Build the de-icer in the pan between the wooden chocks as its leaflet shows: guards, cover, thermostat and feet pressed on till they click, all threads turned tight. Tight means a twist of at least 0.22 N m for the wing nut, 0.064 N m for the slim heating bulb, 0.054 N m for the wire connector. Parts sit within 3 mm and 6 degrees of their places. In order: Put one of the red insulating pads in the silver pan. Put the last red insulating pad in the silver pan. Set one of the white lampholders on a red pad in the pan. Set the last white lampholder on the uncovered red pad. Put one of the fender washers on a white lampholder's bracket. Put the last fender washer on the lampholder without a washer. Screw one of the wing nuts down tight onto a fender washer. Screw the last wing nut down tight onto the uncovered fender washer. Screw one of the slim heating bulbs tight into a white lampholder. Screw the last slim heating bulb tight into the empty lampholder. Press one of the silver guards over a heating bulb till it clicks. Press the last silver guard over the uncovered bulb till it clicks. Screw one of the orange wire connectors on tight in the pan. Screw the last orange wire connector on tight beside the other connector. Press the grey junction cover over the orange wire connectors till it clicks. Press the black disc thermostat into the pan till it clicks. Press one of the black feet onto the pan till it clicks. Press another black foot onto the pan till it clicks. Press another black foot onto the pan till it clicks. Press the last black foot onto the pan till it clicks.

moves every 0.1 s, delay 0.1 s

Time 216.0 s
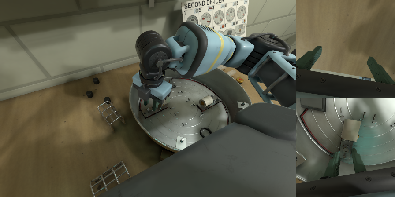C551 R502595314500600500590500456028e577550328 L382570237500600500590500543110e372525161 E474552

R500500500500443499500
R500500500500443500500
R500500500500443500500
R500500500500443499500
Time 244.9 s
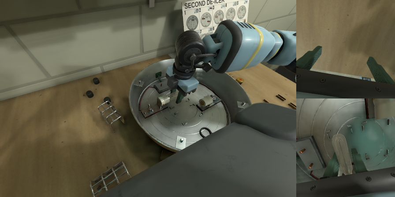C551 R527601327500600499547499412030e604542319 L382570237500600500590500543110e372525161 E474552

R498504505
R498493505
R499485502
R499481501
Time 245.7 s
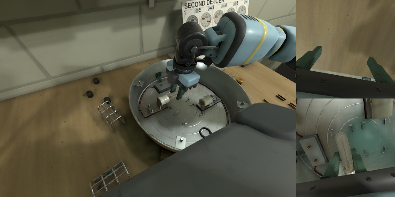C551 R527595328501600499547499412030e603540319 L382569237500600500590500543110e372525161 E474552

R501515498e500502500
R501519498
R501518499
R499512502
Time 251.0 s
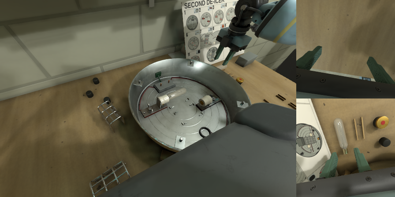C551 R586590375500600499544500410040e620540306 L382569237500600501590500543110e372525161 E474552

Re499503501
hold
hold
R500511500500501500500
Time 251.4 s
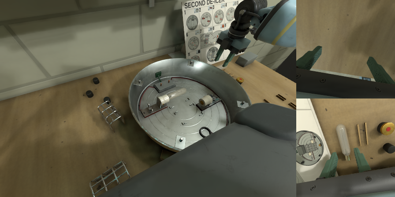C551 R588592376500600500544500410040e620540306 L382569237500600501590500543110e372525161 E474552

R500521500
R500521500
R500517500
R500512500
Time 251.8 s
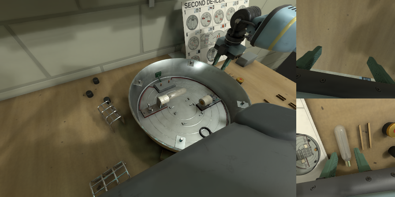C551 R588599376500600500543500410040e620542306 L382569237500600500590500543110e372525161 E474552

R500508500
R500504500
R500502500500500501495
hold
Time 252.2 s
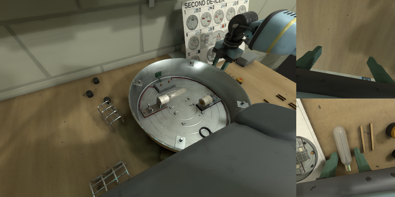C551 R588603376500600500543500410039e620543306 L382569237500600500590500543110e372525161 E474552

R500500500500500500495
hold
R499500500500500500495
hold
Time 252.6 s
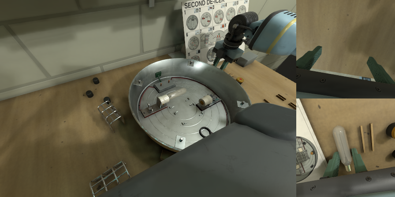C551 R588603376500600500543500410025e620543306 L382569237500600500590500543110e372525161 E474552

R500500500500500500495
hold
R500500500500500500495
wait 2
R500490500
R500480500
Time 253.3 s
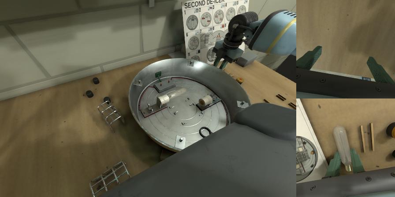C551 R588602376500600500543500410024e620543306 L382569237500600500590500543110e372525161 E474552

R501478500
R500482500
R500490500
hold
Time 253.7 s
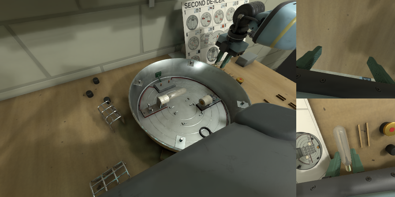C551 R588594376499600500543500410024e620541306 L382569237500600500590500543110e372525161 E474552

R500499500
hold
R500500500 B499500500
B491500500
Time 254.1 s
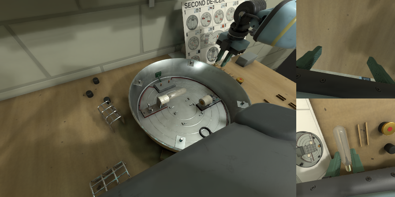C551 R588593376500600500543500410024e620541306 L382569237500600500590500543110e372525161 E474552

B476500500
B460500501
B451501501
B451501501
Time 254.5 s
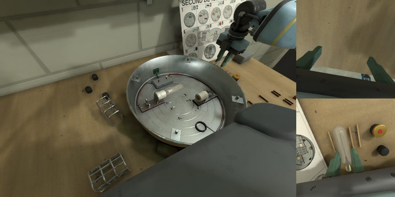C552 R588594376500600499543500410024e620541305 L382569237500600500590500543110e372525160 E474552

B458500501
B472500501
B489500500
hold
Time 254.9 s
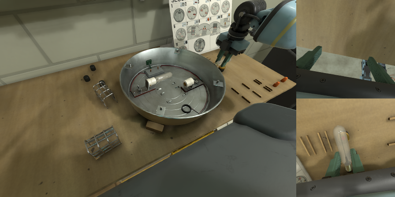C551 R587593377499600501543501410024e620541307 L382569237500600501590500543110e372525162 E474552

hold
hold
hold
hold
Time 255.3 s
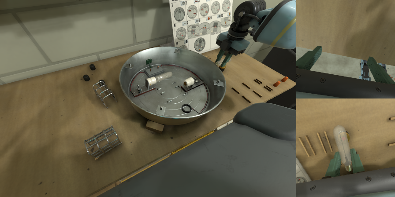C551 R588594376500600500543500410024e620541306 L382569237500600500590500543110e372525161 E474552

hold
hold
R493481495500506500500
R486461490500513500500
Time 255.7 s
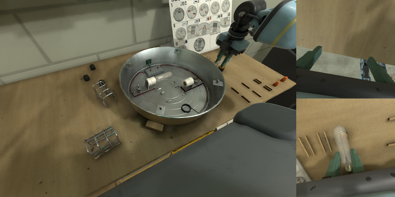C551 R588593376500600500543500410024e620541306 L382569237500600500590500543110e372525161 E474552

R481456487500523500500
R478463485499531500500
R477477485499535500500
R477491485500537501500
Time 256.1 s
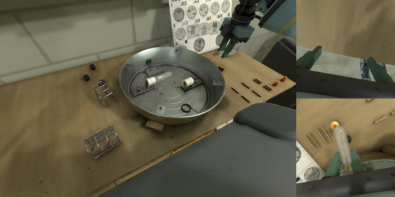C551 R580576371500600500511500401024e619538307 L382569237500600500590500543110e372525161 E474552

R476499484500539501500
R475501484500539501500e499497503
R475501484499538500500e497496503
R476501484499539500500
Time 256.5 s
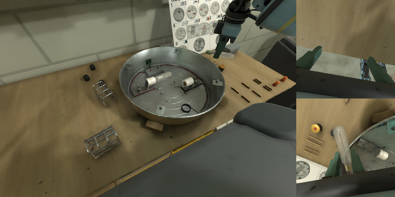C551 R569574364500600501455501411024e619537307 L382569237500600500590500543110e372525161 E474552

R476502484500539501500
R476501485500539501500
R476501485500539501500
R475501484499538500500
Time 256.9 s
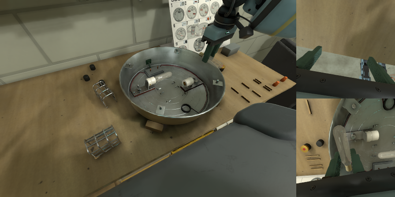C551 R558575357500600501412500452024e616537309 L382569237500600500590500543110e372525161 E474552

R475501484499538500500e492496507
R476501484500539501500e491496507
R476501484500539501500e491497507
R476502484499539501500e489497508
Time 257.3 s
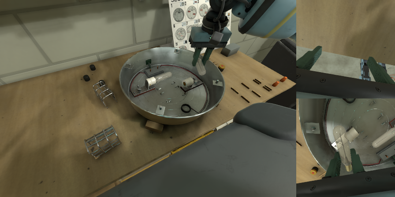C551 R547575350500600500400500509024e613536312 L382569237500600500590500543110e372525161 E474552

R475501484499539501500
R475502484500538500500
R475502484500538500500
R475506484500537501500
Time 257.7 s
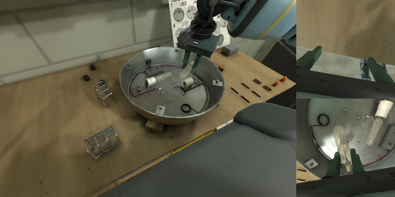C551 R536576343500600500422500563024e607535316 L382569237500600500590500543110e372525161 E474552

R480522487500526501500e491502506
R487539492499513500500
R494543496499505500500
R498537499
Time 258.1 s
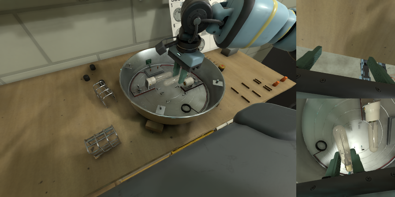C551 R528586337501600500452500588024e602536319 L382569237500600500590500543110e372525161 E474552

R500522500
hold
hold
hold
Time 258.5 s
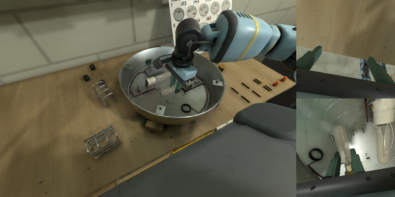C551 R527596337500600500453501588024e602540319 L382569237500600501590500543110e372525161 E474552

hold
R501500501
R502500502
R503500502
R503500502
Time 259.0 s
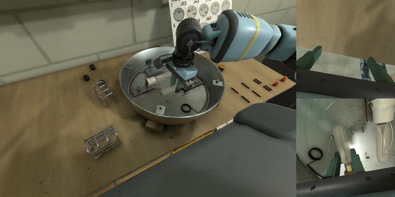C551 R528596338500600500453501588024e602540319 L382569237500600500590500543110e372525161 E474552

R503500502
R504500502
R505500503
R505500503
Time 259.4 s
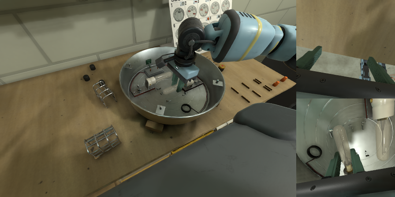C551 R529596338500600500453501588024e603541319 L382569237500600500590500543110e372525161 E474552

R504500502
R503500502
R502500501
R501500501
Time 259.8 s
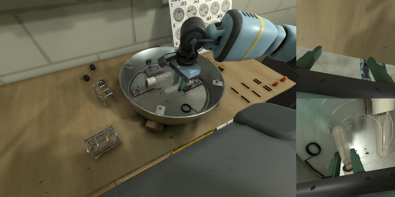C551 R531596339500600500453501588024e605541318 L382569237500600501590500543110e372525161 E474552

hold
hold
R501500503516501508500
R501500504531501516500
R501500504534501518500
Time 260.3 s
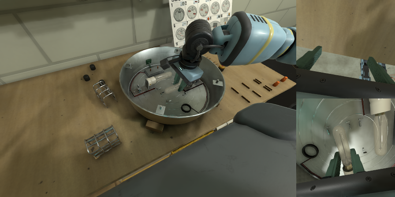C551 R531596340488597523454474585024e613542312 L382569237500600501590500543110e372525161 E474552

R501499503529501516500
R501499502519500511500
R501499501510500505510
R501499501504501502505
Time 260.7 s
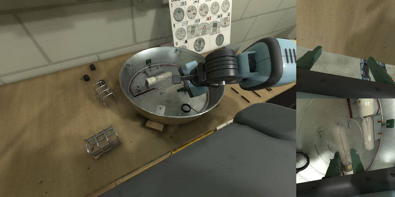C551 R530596341473582550461443573026e621545305 L382569237500600501590500543110e372525161 E474552

R500500499499501500500
R499501499489500494500e489494511
R498502498478500488500
R496502496471500485500
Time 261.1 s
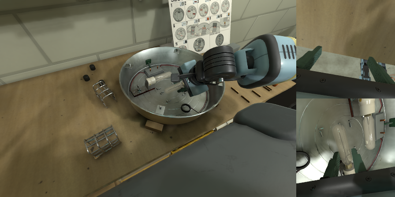C551 R530596341479588542459453578029e620544306 L382569237500600501590500543110e372525161 E474552

R496501495466500482500e460490531
R496498496471500485500
R497495499485500492500
R499500501
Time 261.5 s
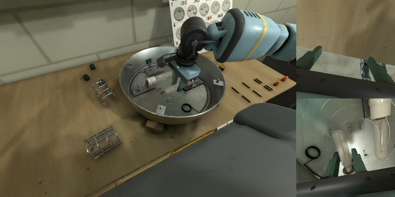C551 R529595339500600501453499588029e605540318 L382569237500600500590500543110e372525161 E474552

R499509502500500500500
R499517502
R499519502
R500516500
